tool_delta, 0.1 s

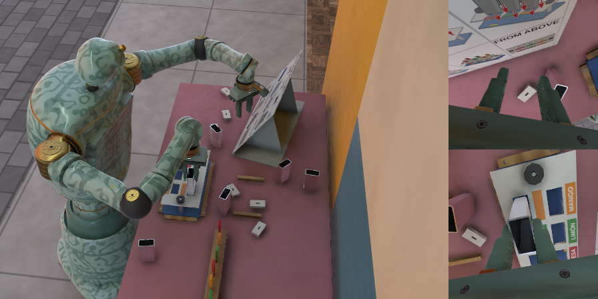R -98 1278 1153, -1 100 0, -99 -1 12, 25. L 89 1254 1456, 0 100 0, -78 0 -63, 38. Base. Camera 2244, 1 71 71, 100 -1 0

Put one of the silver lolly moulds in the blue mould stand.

R499500524500500500476 L500500500 B500500500
